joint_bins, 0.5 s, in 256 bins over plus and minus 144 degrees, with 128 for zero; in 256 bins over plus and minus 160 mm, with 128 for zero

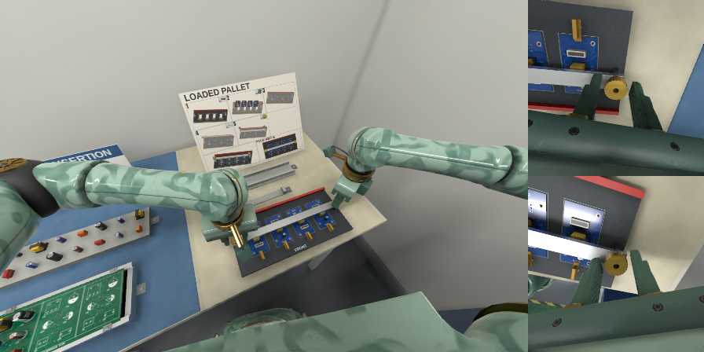R joints 74 65 -81 123 106 -102 49, 397 -288 68, 1 0 -100, 65 -76 1, 36. L joints 86 19 -97 121 107 -105 -40, 332 30 68, 0 0 -100, -7 100 0, 36. Torso joints 310. Base. Head -10 50. Camera 153 -14 521, 63 -11 -77, -17 -98 0

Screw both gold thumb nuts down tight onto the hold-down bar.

125 128 132 128 128 126 72 83 133 127 123 128 127 135 183 83 128 128 128 128 128 128
